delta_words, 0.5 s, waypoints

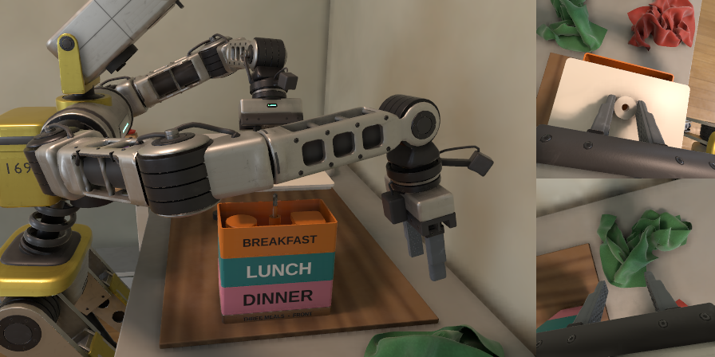R 230 325 581, 25 97 4, 15 0 -99, 56. L 14 258 786, 7 89 -44, -99 0 -16, 31. Base. Camera 1310, 1 34 94, 100 -2 0

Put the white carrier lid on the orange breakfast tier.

R right 0 L right 4 up 2 near 34 tipaway 0 close 31 B500500500
